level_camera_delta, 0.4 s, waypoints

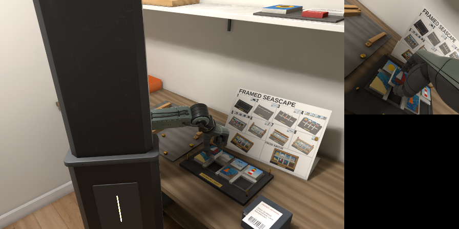R 162 696 967, 1 100 1, 72 -1 69, 33, tips 20 20 149, 19 90 150, 8 54 76, -14 51 67. Base. Camera 782, -1 47 88, 100 3 0

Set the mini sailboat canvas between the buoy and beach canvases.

R498525455499501501485t501511499i501489499m500499501r500500500 B500500500
